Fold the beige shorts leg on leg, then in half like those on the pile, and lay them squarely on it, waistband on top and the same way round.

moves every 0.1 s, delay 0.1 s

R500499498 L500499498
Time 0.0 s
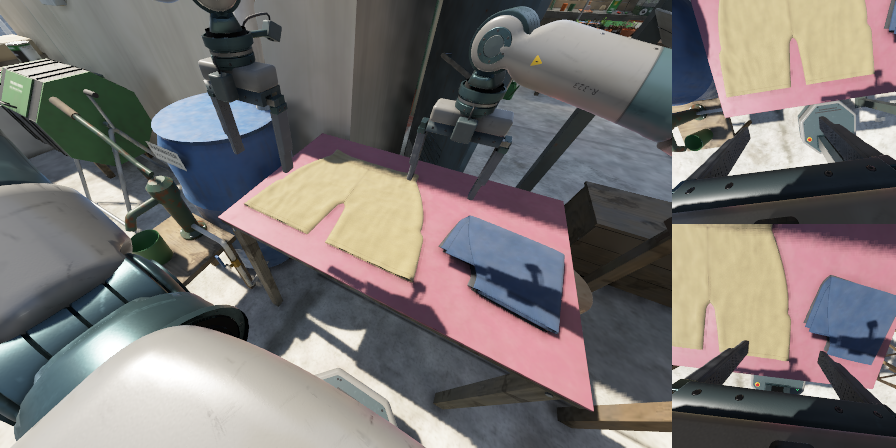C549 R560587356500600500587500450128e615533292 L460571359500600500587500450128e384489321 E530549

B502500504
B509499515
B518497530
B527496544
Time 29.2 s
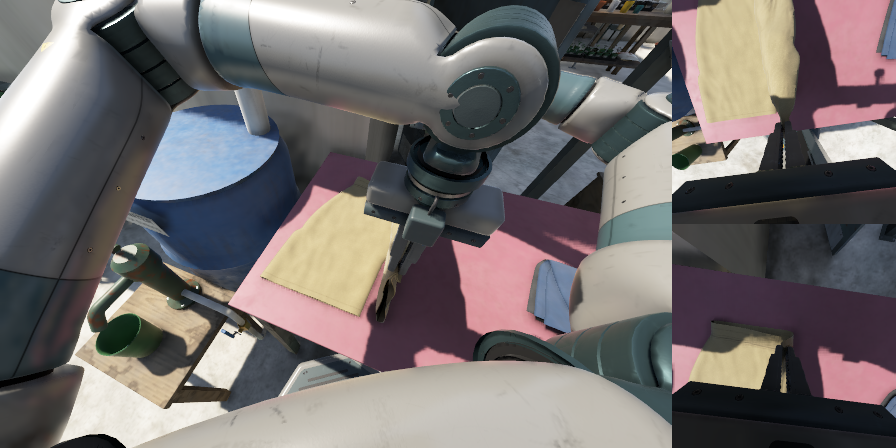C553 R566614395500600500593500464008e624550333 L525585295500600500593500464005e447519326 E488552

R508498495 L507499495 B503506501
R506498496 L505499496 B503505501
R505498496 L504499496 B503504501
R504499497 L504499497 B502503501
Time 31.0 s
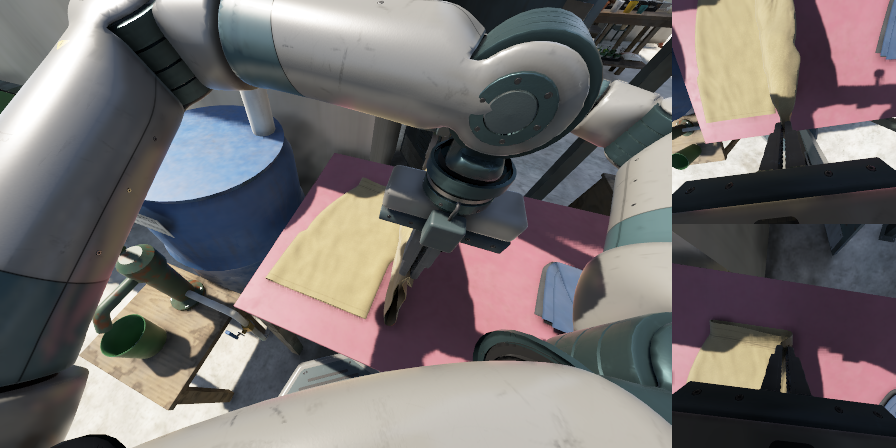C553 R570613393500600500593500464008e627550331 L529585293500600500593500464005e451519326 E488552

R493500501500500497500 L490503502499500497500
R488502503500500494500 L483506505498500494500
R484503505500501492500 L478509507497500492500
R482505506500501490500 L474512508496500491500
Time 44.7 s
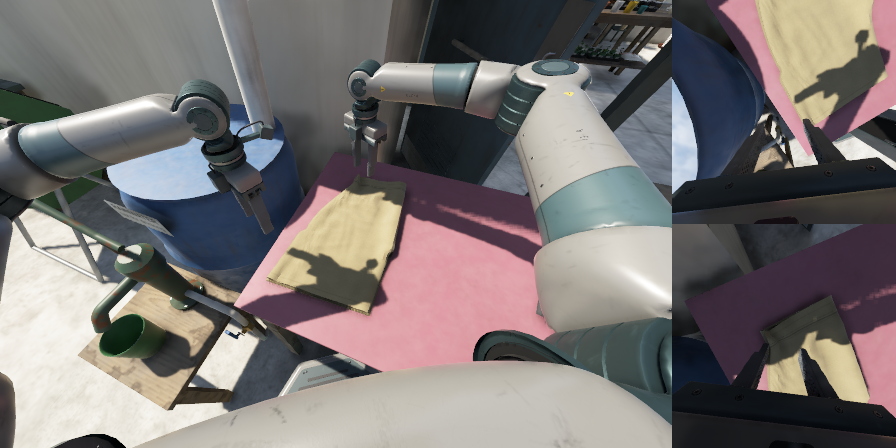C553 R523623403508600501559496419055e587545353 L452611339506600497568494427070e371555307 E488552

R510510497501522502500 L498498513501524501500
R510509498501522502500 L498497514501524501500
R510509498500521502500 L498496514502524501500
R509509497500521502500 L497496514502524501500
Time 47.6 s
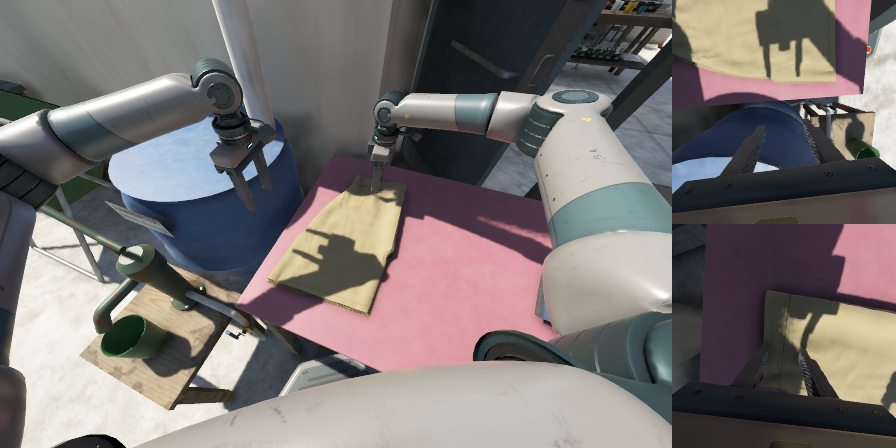C553 R535640401500600500470500404055e600555348 L449609357500600500471500404070e378554312 E488552

R499510499
R500510499
R500510499
hold
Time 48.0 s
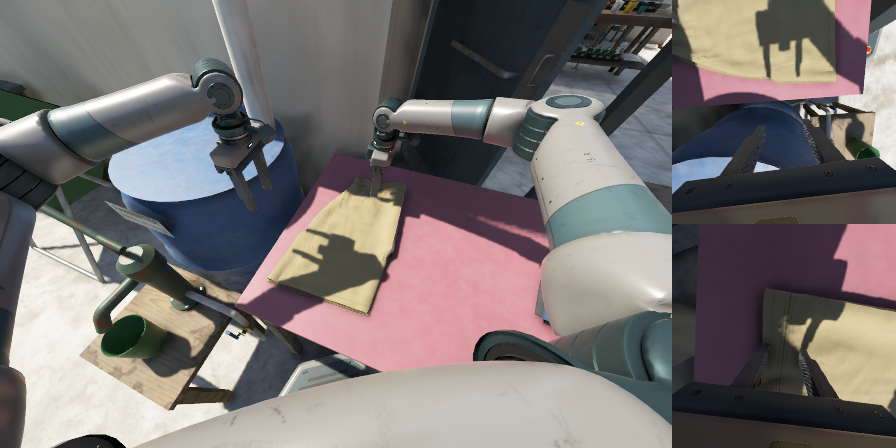C553 R535644401500600500470500404055e599557349 L449609357500600500471500404070e378554312 E488552

hold
hold
R500502499
hold
R500502498500500500497
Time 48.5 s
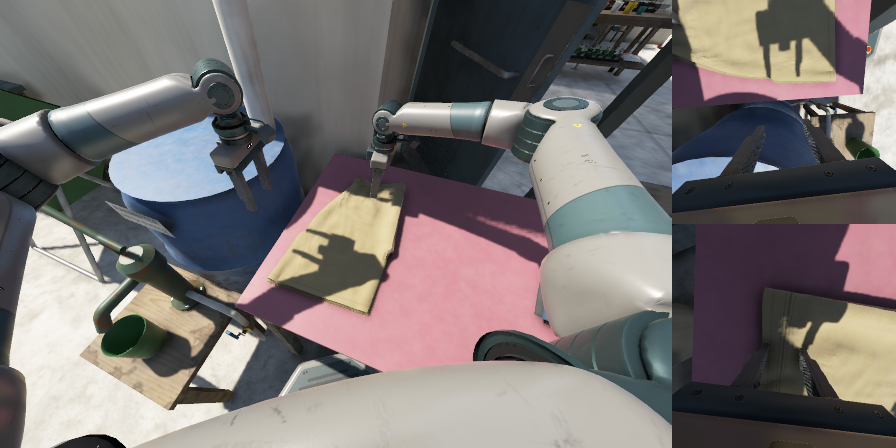C552 R535645402500600501470501404055e599557349 L449609357500600500471500404070e378554312 E488552

R500502497
R499502496499500500497
R499502495
R498502494499500500497
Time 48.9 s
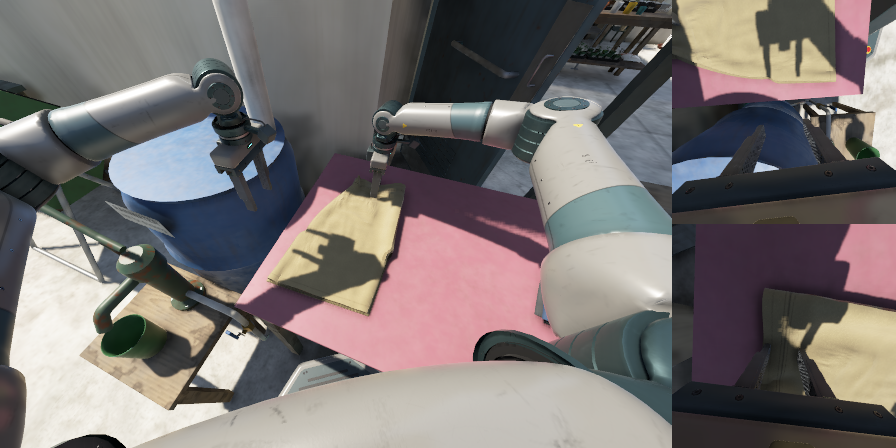C552 R535645401500600501470501405050e600557349 L449609357500600500471500404070e378554312 E488552

hold
R499502496500500500497
hold
R500502497499500500497
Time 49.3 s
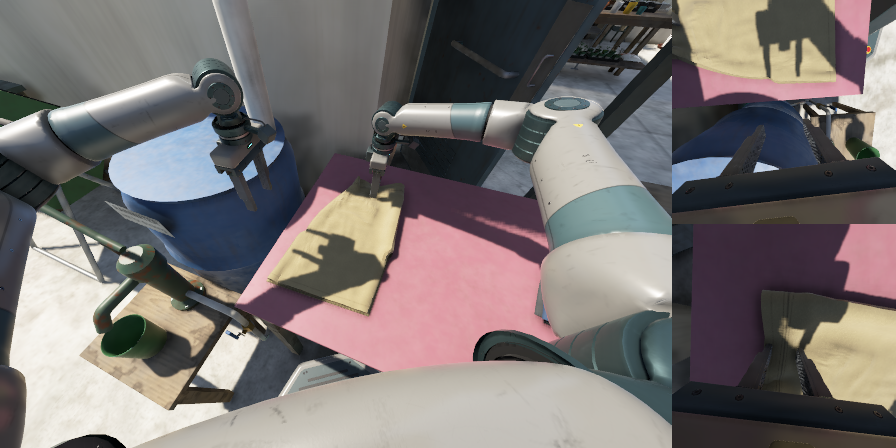C552 R534645400501600501470501405044e600557349 L449609357500600500471500404070e378554312 E488552

hold
R500502497499500500497
hold
R500502496499500500497
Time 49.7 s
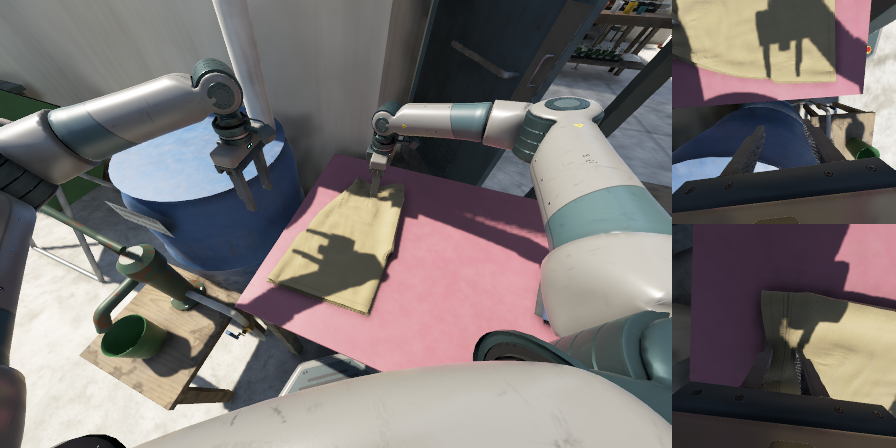C553 R534645400501600501470501405040e600557349 L449609357500600500471500404070e378554312 E488552

R499502495
R499502493499500500497e498499501
R498502493
R499502494499500500497
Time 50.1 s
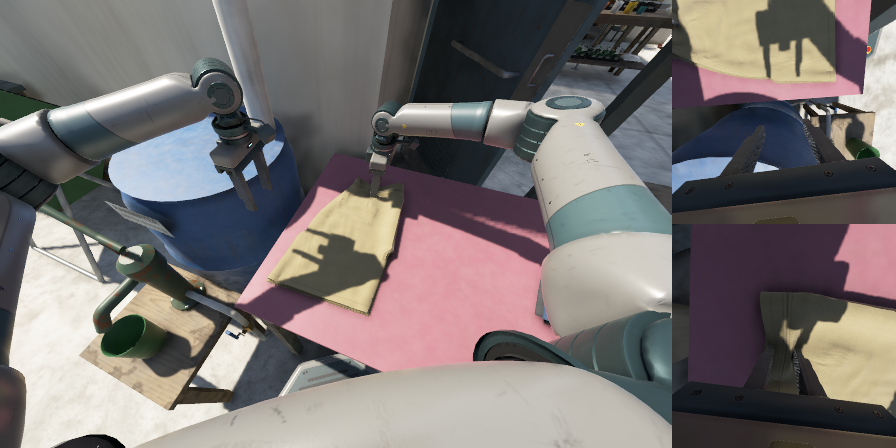C552 R534644399501600501470501405035e600556349 L449609357500600500471500404070e378553312 E488552

hold
R500502497499500501497
hold
R500502497499500500497
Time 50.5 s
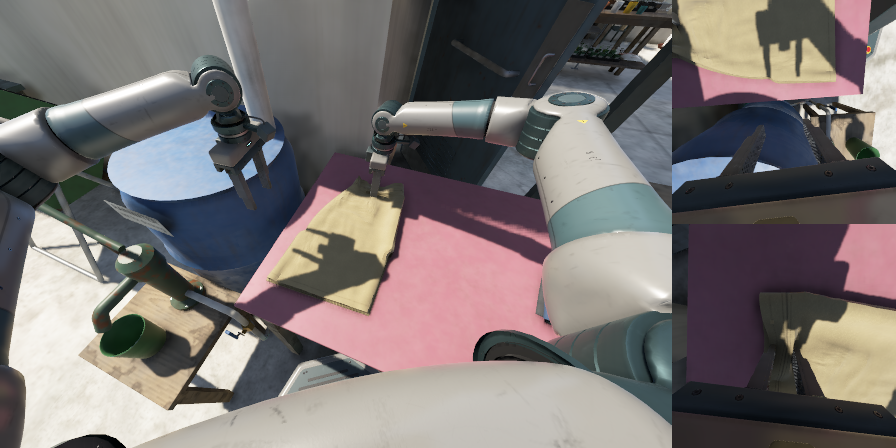C553 R534644399500600501470501405030e600555348 L449608357500600500471500404070e378553312 E488552

R500502497499500500494
R499502496500500500494
R499503495500500500494
R499503494499500500494
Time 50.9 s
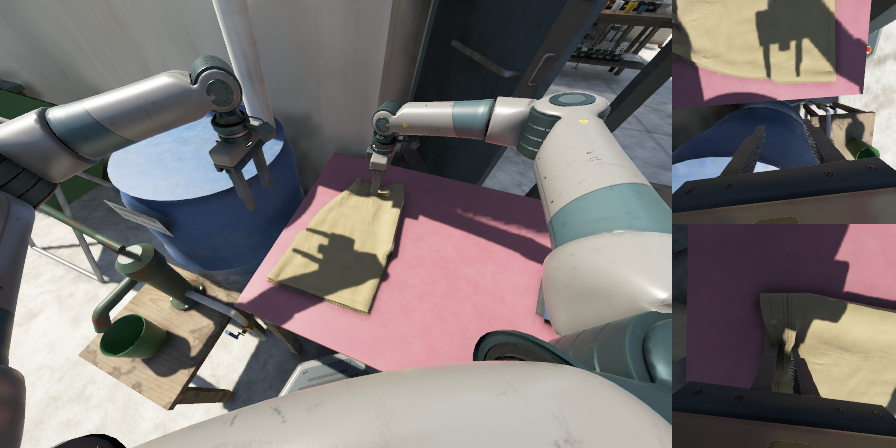C553 R534644399500600501470501405023e600555348 L449608357500600500471500404070e378553312 E488552

R499503494499500500500
hold
hold
hold
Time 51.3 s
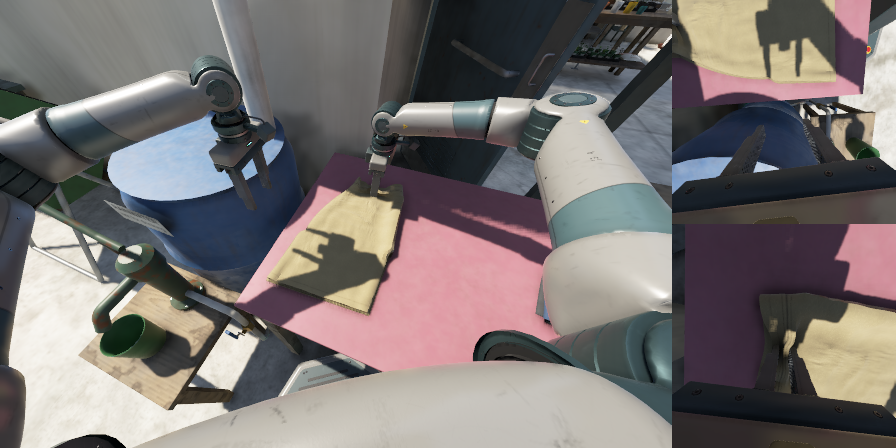C552 R534644398500600501470501405018e600555348 L449608357500600500471500404070e378553312 E488552

R500503497499500500491
R499503496499500500491
R499503496499500500495
R499503496499500500495
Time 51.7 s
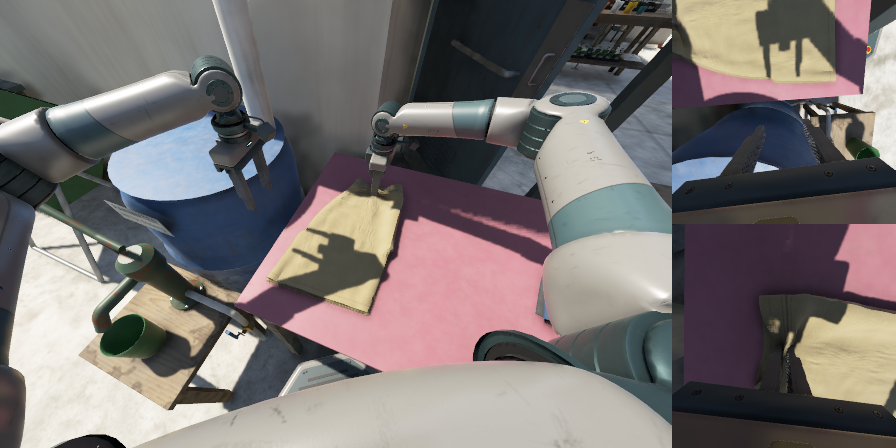C552 R533644397500600501470501405005e600555348 L449608357500600500471500404070e378553312 E488552

hold
R500503496
hold
R500503496500500500490
hold
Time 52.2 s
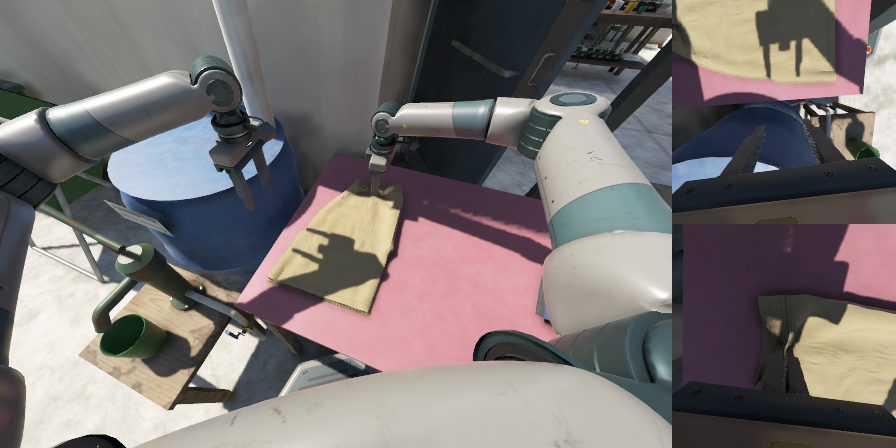C552 R533644397500600501470501405005e600555348 L449608357500600500471500404070e378553312 E488552

hold
R500503497
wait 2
R500500496
R499496495
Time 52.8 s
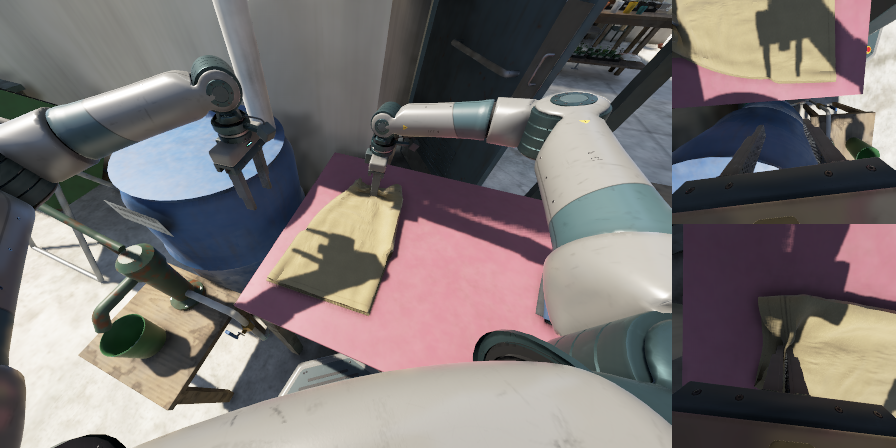C552 R533644397501600501470501405005e601555348 L449608357500600500471500404070e378553312 E488552

R499491494
R498486494
R498481493
R498478493
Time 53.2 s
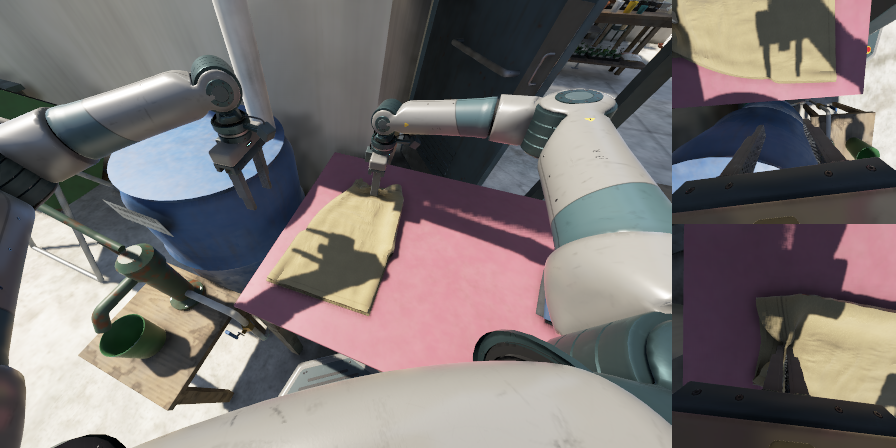C553 R533641395500600501470501405005e601554348 L449608357500600500471500404070e378553312 E488552

R498478493
R498480493
R498484494499500500500
R499487496
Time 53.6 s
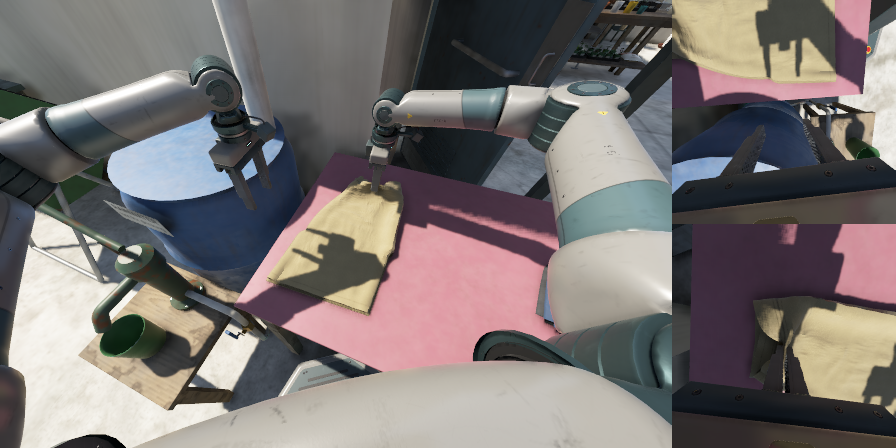C553 R532634393500600501470501405005e603551347 L449608357500600500471500404070e378553312 E488552

hold
R499496498
hold
hold
hold
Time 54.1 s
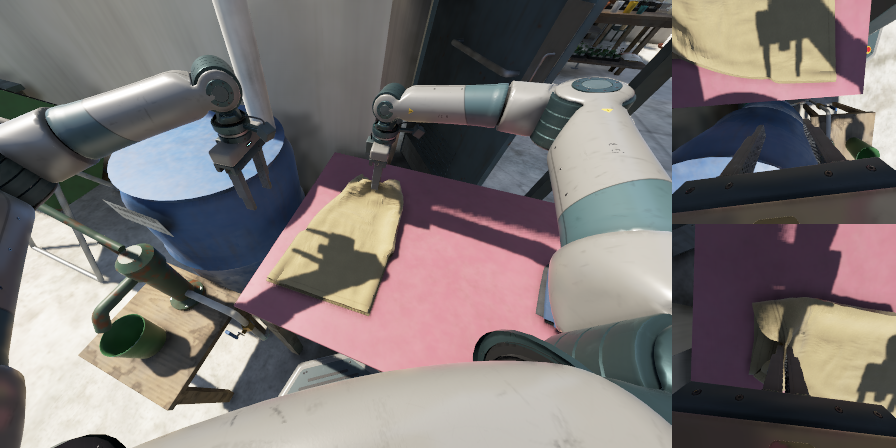C553 R532632392500600500470500405005e603549347 L449608357500600500471500404070e378553312 E488552

hold
R498499499 L498500498 B500500499
R496498500501499500500 L496500498e497497498 B500500497
R493498500 L494499497500499500500e496497497 B500500495
R490498501500498500500 L492499496500498500500 B500500493
R487499501500498500500 L490499494500497500500 B500500491
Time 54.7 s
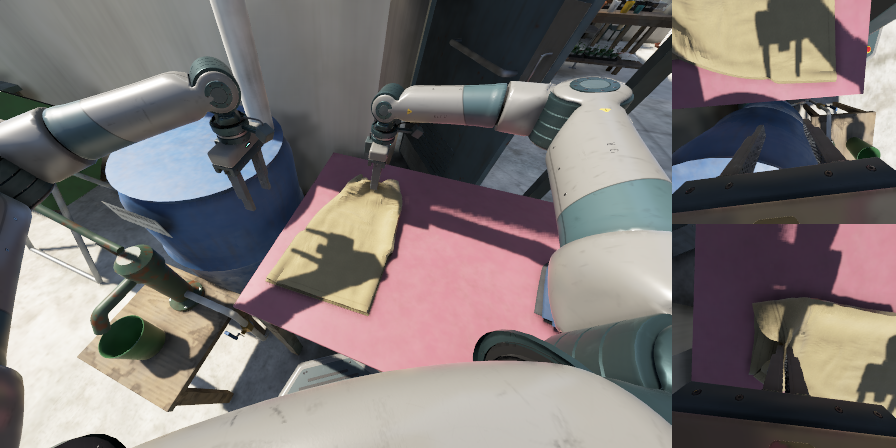C553 R531632392500600500471500404005e602549347 L448609357500600500471500404070e377553311 E488552

R484499502500497500500 L487500493500497500500 B500500489
R481499502500497500500 L485499492500497500500 B500501487
R478499502500496500500 L483499491500497500500 B500501485
R475499501500496500500 L481499490500496500500 B500500483
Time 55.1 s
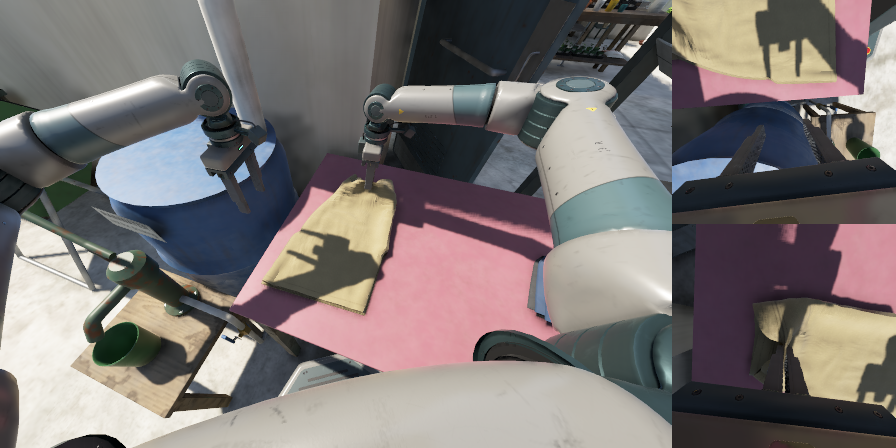C553 R526632393500600500474500403005e597550349 L444609355500600500474500403070e373553309 E488552

R473499501501495500500 L480499489500496500500 B500500482
R472499501501495501500 L479499489500495500500 B500500481
R470499502501495501500 L477499488500495500500 B500501479
R468499501500495500500 L476499486500494500500 B500501478
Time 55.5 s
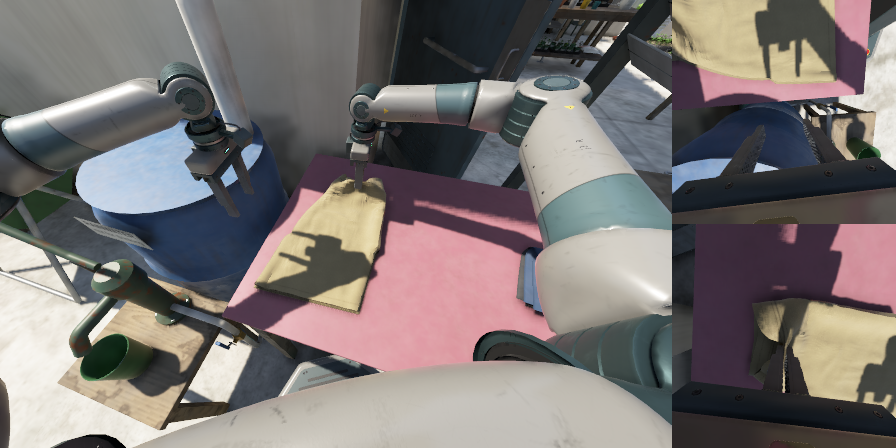C553 R517632394500600500479500402005e590550352 L437609352500600500479500402070e368554304 E488552

R466499501500495500500 L475499485500494500500 B500501477
R464499500500494500500 L474499484500494500500 B500500477
R464499500500494500500 L475499484499494501500 B500500476
R464499499500494500500 L475499483499494501500 B500500476
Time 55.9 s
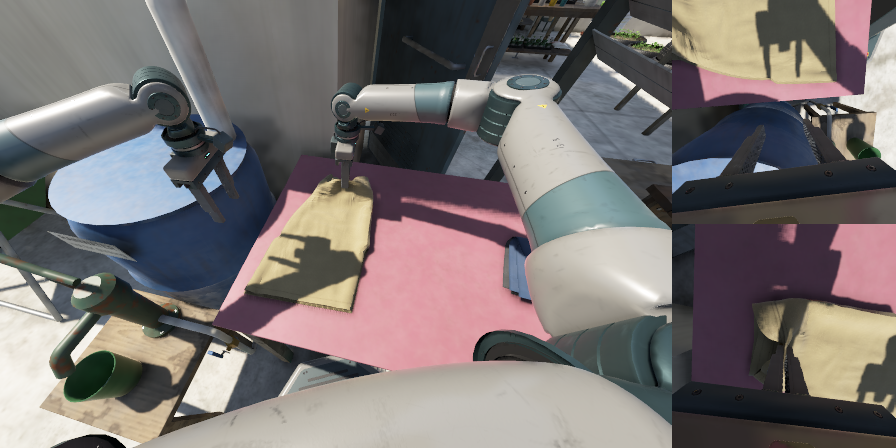C553 R506632395500600500486500401005e580551355 L429609347501600501486501401070e361554297 E488552

R464499498501494500500 L475499482500494500500 B500501476
R464499497501494501500 L475499482500494500500 B500501476
R464498496501494501500e465500503 L475499481500494500500 B500501476
R465498497500494500500 L476499481500494500500 B500500476
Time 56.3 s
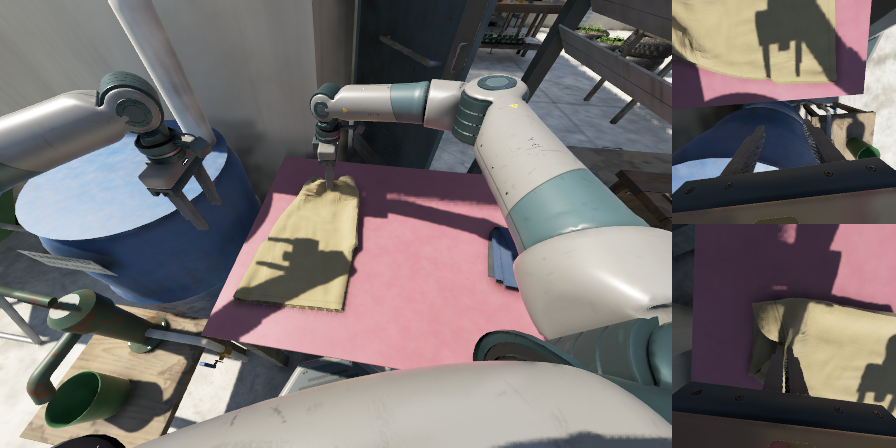C553 R493632394500600500493500400005e568552357 L420609342500600500493500400070e354555289 E488552

R466499496500494500500 L478499481500494500500 B500500477
R468499496500494500500 L479499482500494500500 B500500478
R469499495501495501500 L480499482499495500500e486496478 B500501479
R470499495501495501500e482504500 L481499483499495500500e488497479 B500501480
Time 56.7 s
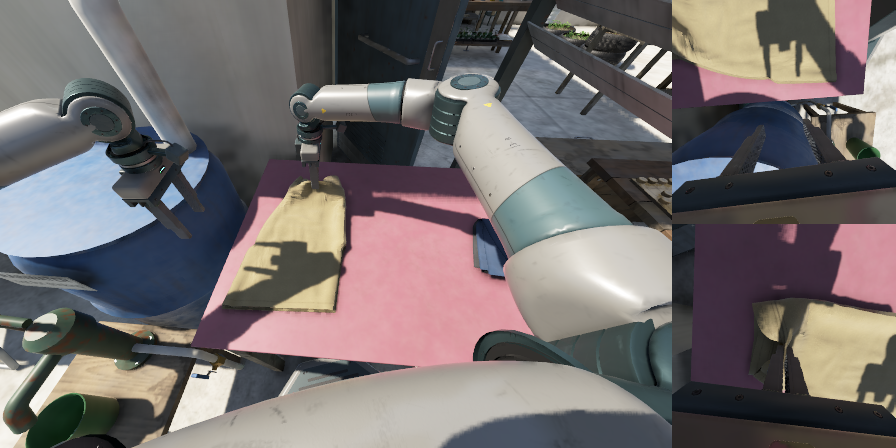C553 R481632393500600500500500400005e557552357 L412609335500600501500501400070e349555280 E488552

R472499494500495500500e471503498 L482499483500495500500 B500501481
R474498494500495500500 L484498484500495501500 B500500482
R477499495500496500500 L486499485500496501500 B500500484
R480500495500497500500 L488499487500497500500 B500500486
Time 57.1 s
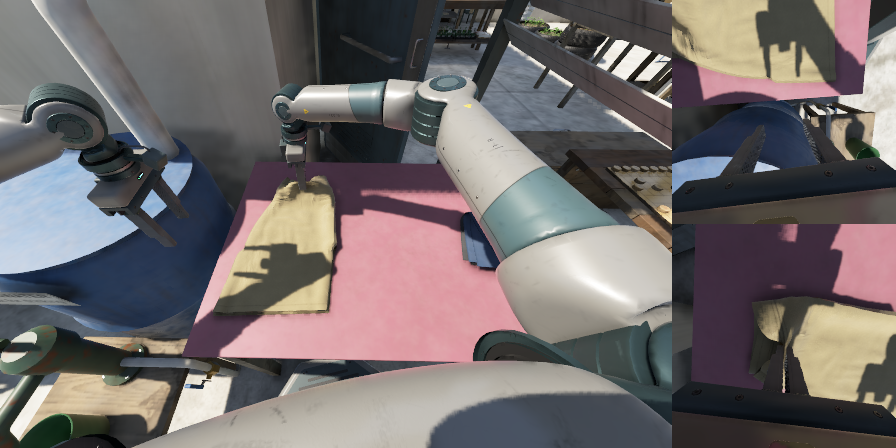C552 R471632392500600500506500400005e548552357 L405609330500600500507500400070e344553272 E488552

R482499495500497500500 L490499488500497500500 B500500488
R485499495500497500500 L491499489500497500500 B500500489
R488499496 L493499491 B500501491
R492499497 L495499493500498500500 B500501494
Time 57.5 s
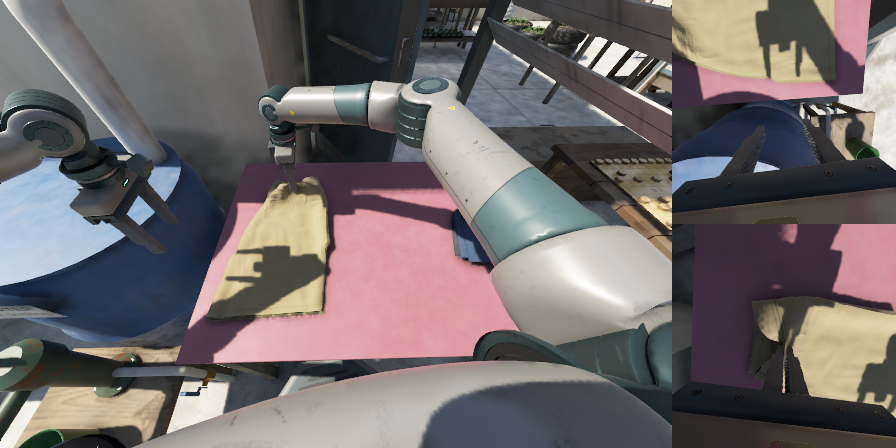C552 R464632390500600500510500401005e541552356 L401609326500600500510500401070e342553266 E488552

R494499497500499500500 L497499495 B500500496
R496499498
hold
R501499499
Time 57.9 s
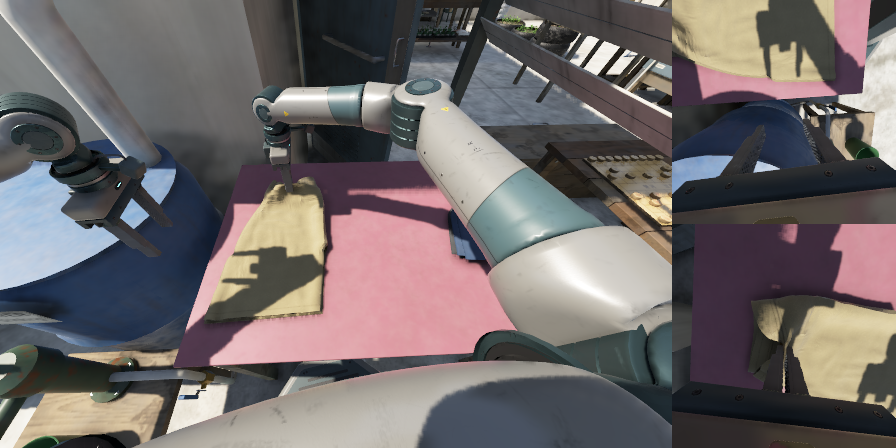C552 R461632390500600500512500401005e539553356 L399609324500600500512500401070e341554264 E488552

hold
hold
L501499500500500500476
R501498499500500501500 L502499506
R502498498500500502500 L504499515500500499500
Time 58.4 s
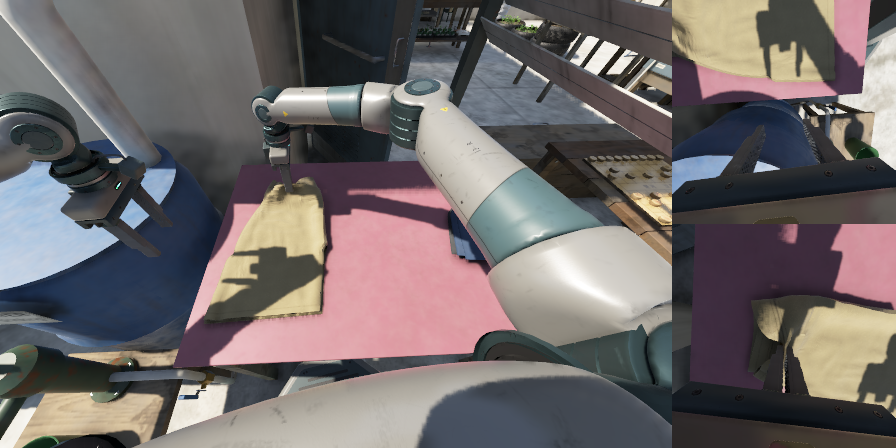C552 R461632390500600500512500401005e538553356 L399609324500600500512500401066e341554264 E488552

R502497497500500504500 L506499526
R502497497499500505500 L508500535500500498500
R502496497499500507500 L511501542501500498500
R503496496499500507500 L513503545501500497500
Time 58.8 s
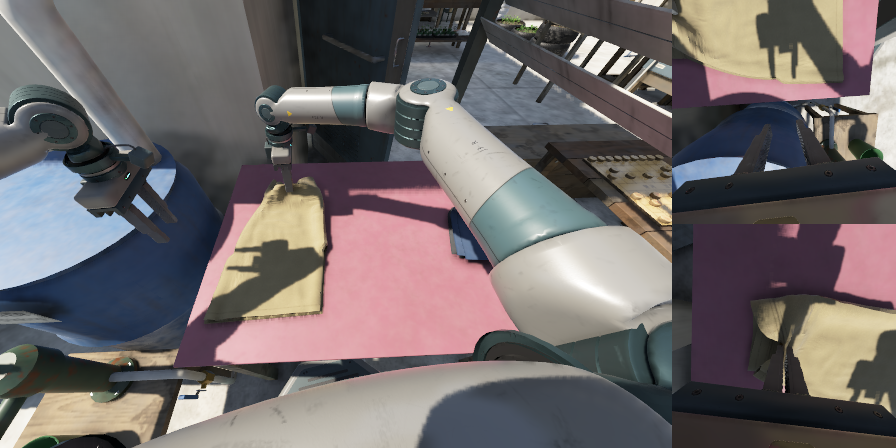C552 R461632389497600500512500401005e542553356 L401609332502600500512500401046e343554270 E488552

R503495496499501508500 L514504547501500497500
R503495495499500508500 L515504547501500497500
R502495495499500508500 L517505546501501497500
R502495495499500507500 L518506544502501497500e523503533
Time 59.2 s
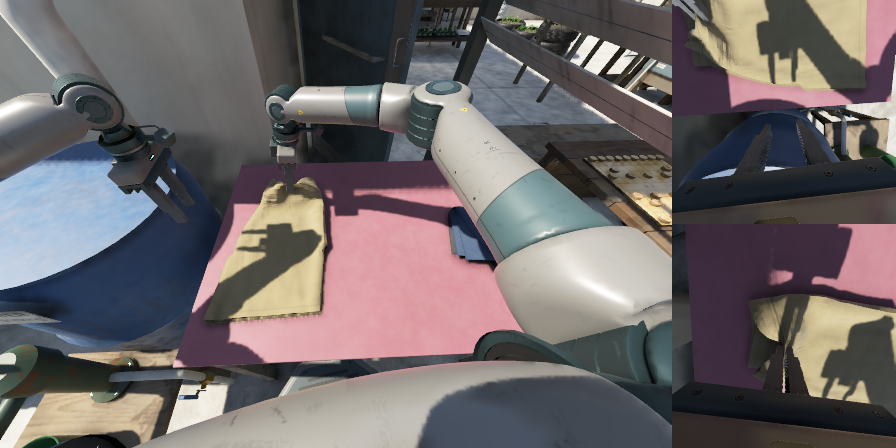C553 R462630388488599499512500401005e549554357 L405611348506600500512499401046e350556281 E488552

R502495495499500507500 L519507542502500497500
R502495496499500508500 L519507541502500497500
R502495495499500508500 L520508539501500497500
R502495495499500508500 L521509538
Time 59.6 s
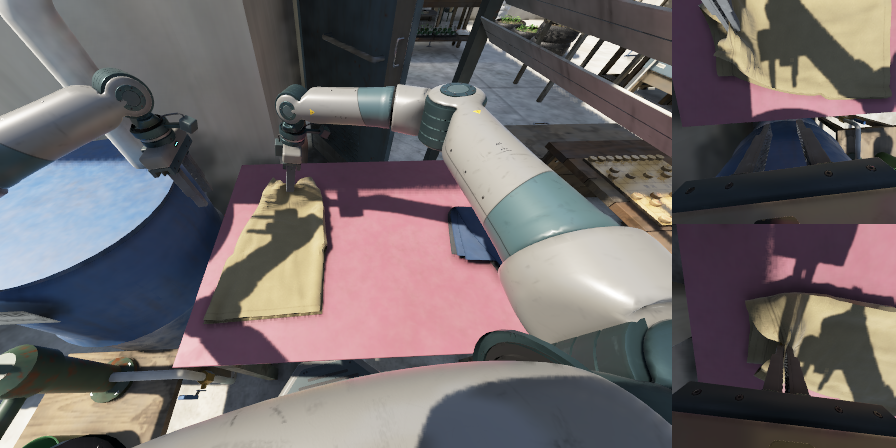C553 R462629387480598498512500401005e555555357 L411614363510600501512500401046e357557292 E488552

R503495495499501508500 L522509536501500498500
R502495495499501508500 L522510535501500497500
R502494495499500507500 L523511533501500497500
R502494495499500507500 L524512532501500497500
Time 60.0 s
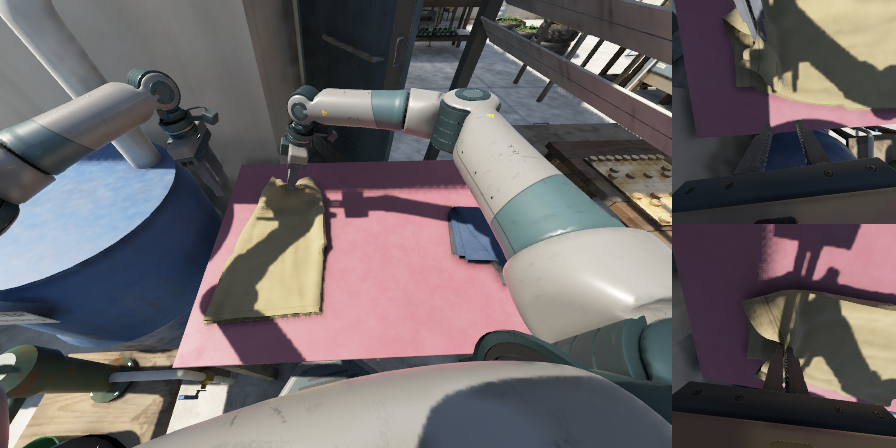C553 R462628385470596497511500401005e562557357 L418617376513599501511499401046e367559302 E488552

R502495495499500507500 L526514530502500498500
R502495495499500507500 L528516529502500498500
R502495494499500507500 L530519528501500498500e534509522
R501494494499500507500 L530520527501500497500e535509522
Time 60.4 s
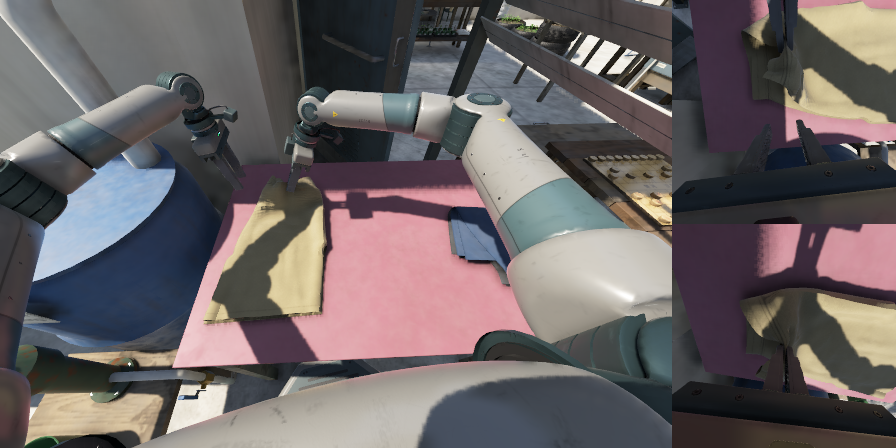C553 R463626384463593496511500401005e568559356 L426622387516599501511499401046e377562310 E488552

R501495495499500506500 L529520524
R500495495499500506500 L528519520501500498500
R500496495 L523516515
R501497496500500504500 L518512511501500499500
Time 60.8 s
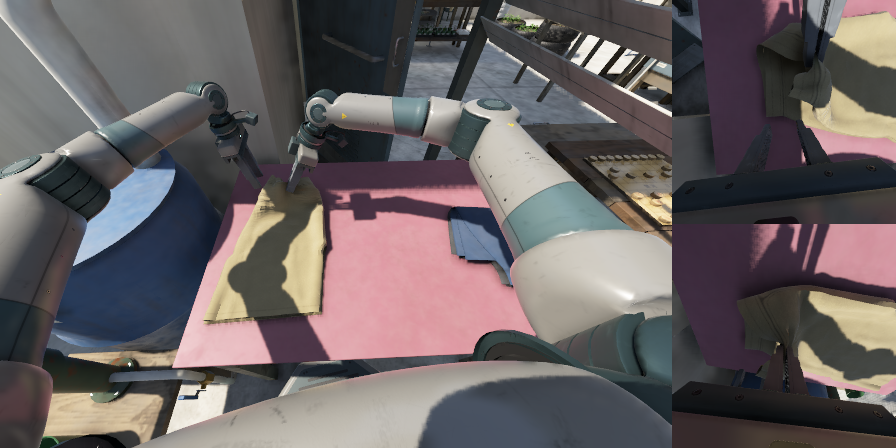C553 R463625382456590495511500401005e572561356 L436630396519598501511499401046e388565317 E488552

L510506506
L505502502
hold
hold
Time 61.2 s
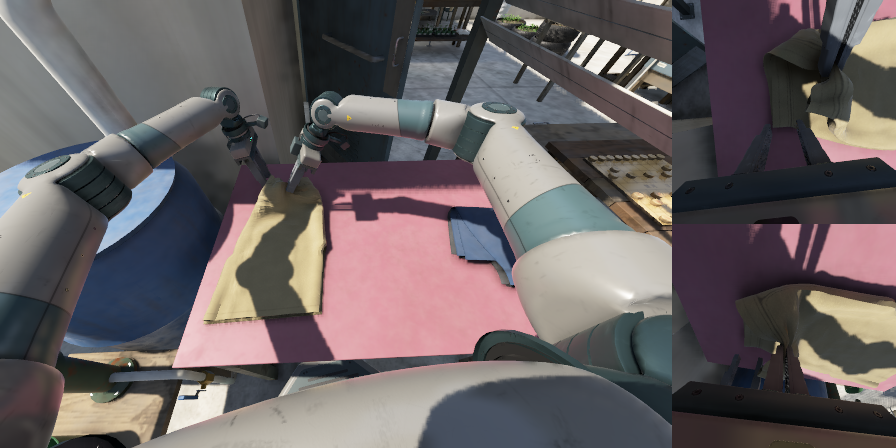C553 R463625382453588495511500401005e574562355 L440633399520598502511500401046e393567319 E488552

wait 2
L501501498
L503504497
L504509496
L505512496
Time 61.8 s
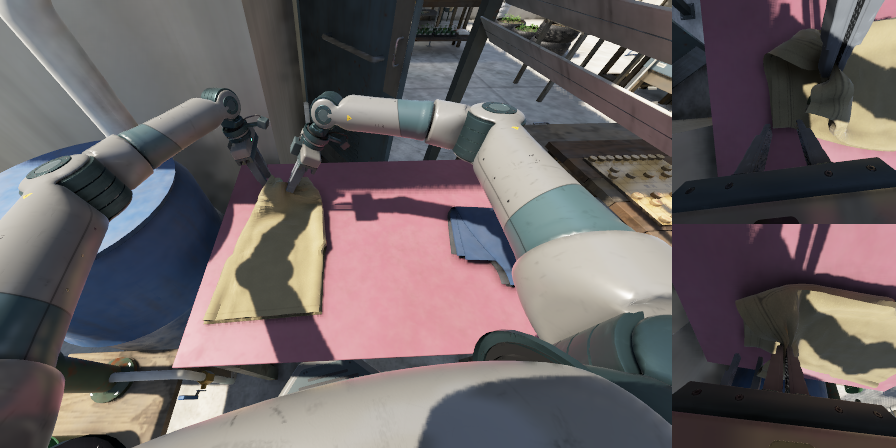C553 R463625382453588495511500401005e574562355 L441634399520598502511500401046e393568319 E488552

L506515496
L506517497
L505518497
L503517498
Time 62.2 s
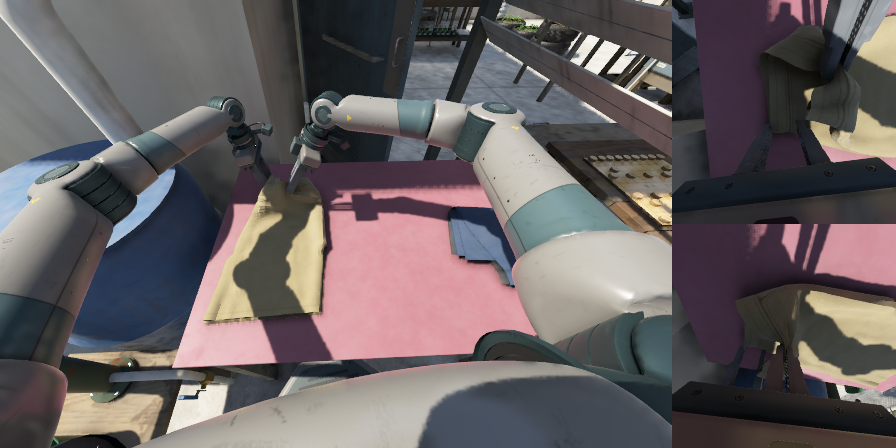C553 R463625382453588495511500401005e574562355 L443639398520598502511500401046e393571319 E488552

L502513499
L501510499
hold
L500502499
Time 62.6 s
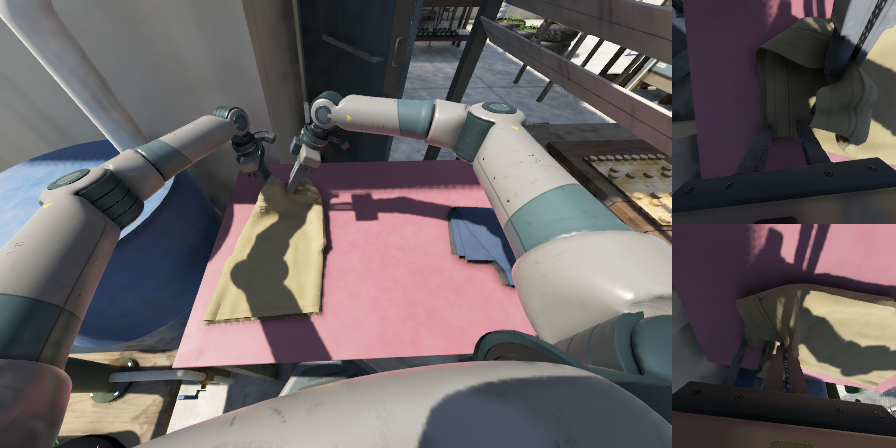C553 R463625382453588495511500401005e574562355 L444644398520598502511500401046e395574319 E488552

hold
R500499499
hold
L500501498500499500497
L500501497
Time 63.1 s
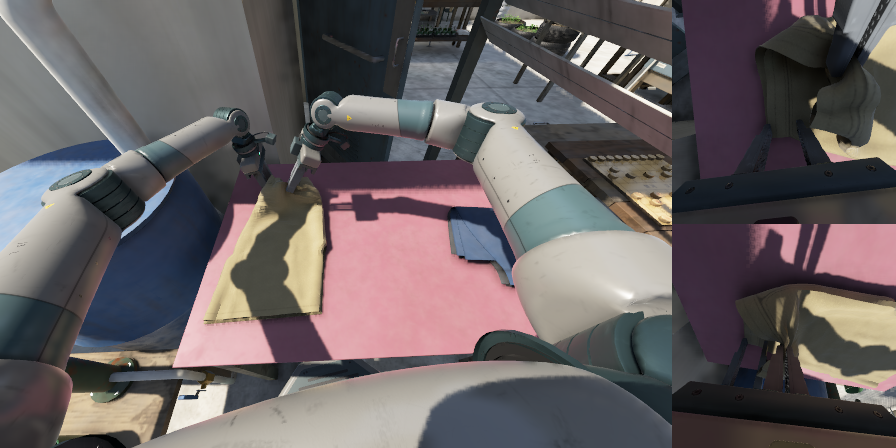C553 R463624382453588495511500401005e574562356 L444645399520598502511500401046e395574319 E488552

L500501496500500499497
L500501494
L500501494500500500497
hold
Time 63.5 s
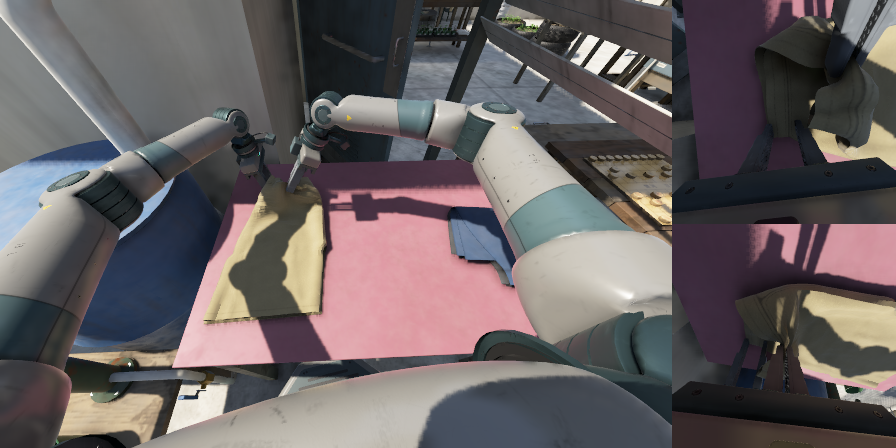C553 R463624382453588495511500401005e574562355 L444644398521598503511500401040e394574319 E488552

L500501497500500500497
hold
L500501498500500500497
hold
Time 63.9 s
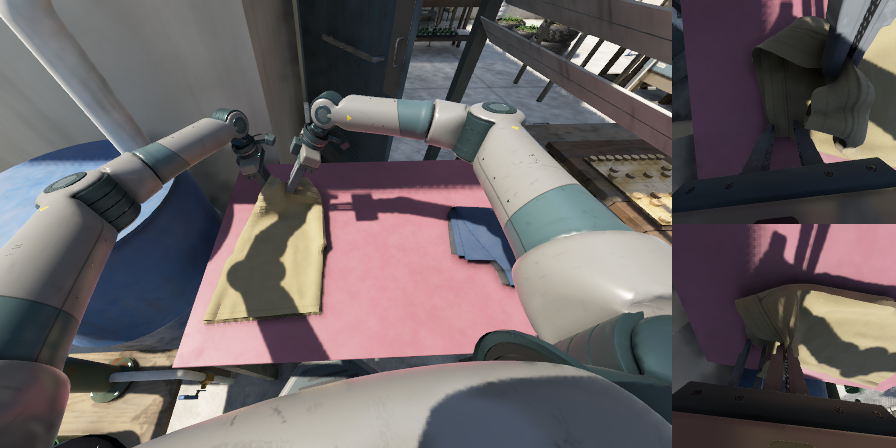C553 R463624382453588495511500401005e574562355 L444644397521598503511500401035e393575318 E488552

hold
L500501497500500500497
L500501495
L500501494500500500497
